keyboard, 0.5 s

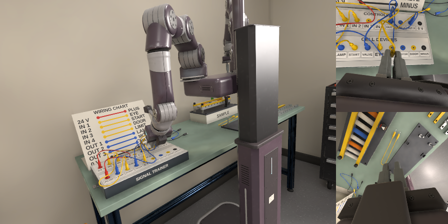R 462 61 1389, 0 100 1, 99 1 -17, 13. L -91 279 696, -30 71 64, 91 0 42, 11. Base. Camera 1240, -3 22 98, 99 12 0

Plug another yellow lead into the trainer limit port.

L> a19 f36 w41 x11
